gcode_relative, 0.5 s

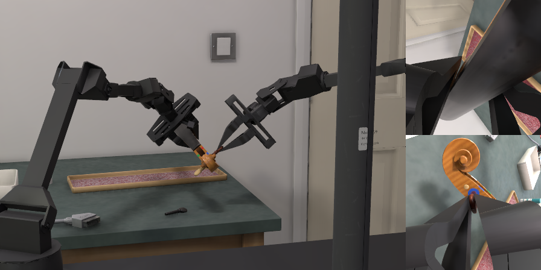R 413 26 144, 3 76 -65, 24 62 75, 5. L 593 61 130, 47 -56 -69, -10 74 -67, 29. Camera -1058 425 461, 96 -23 -18, -24 -97 -1

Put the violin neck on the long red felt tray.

T1 G91 G1 X-0.1 Y0.9 Z-2.4 A-18.7 B-39.2 C45.6 S0.0
T2 G91 G1 X0.0 Y0.0 Z0.0 A0.0 B0.0 C0.0 S16.7
